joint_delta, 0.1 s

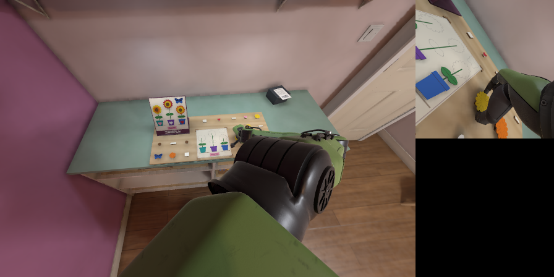R joints -36 54 98 -45 64, 285 -525 25, -12 -25 -96, 87 -48 2, 31, tips 15 15 124, 16 78 126, 6 44 70, -10 40 62. Torso joints 814. Base. Head -46 57. Camera 98 -50 756, 37 -39 -84, -72 -69 0

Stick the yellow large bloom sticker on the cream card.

R497505501501506485t501514498i501486498m500500497r500500497 B500500500
